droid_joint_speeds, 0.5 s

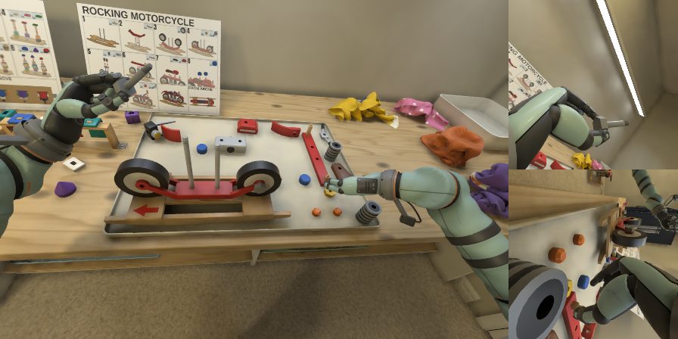R joints -12 56 36 125 -110 64 81, 447 -423 53, 68 -21 -70, 31 95 0, 26, tips 12 13 105, 12 66 106, 5 36 62. L joints 57 30 -19 100 133 -29 28, 566 1 287, -32 -90 29, -93 23 -29, 10, tips 14 -24 104, 13 -55 105, 6 -38 53. Torso joints 116. Base. Head -25 31. Camera 235 -39 455, 59 -36 -73, -40 -91 13

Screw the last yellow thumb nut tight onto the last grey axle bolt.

[0.00, -0.09, -0.16, -0.08, -0.04, -0.10, -0.11, 0.68, 0.000, 0.000, 0.000, 0.000, 0.000, 0.000, 0.000, 0.000, 0.000, 0.00, 0.00, 0.00, 0.00, 0.00, 0.00, 0.00, 1.00, 0.000, 0.000, 0.000, 0.000, 0.000, 0.000, 0.000, 0.000, 0.000, 0.000, 0.000, 0.000, 0.000, 0.00, 0.00]
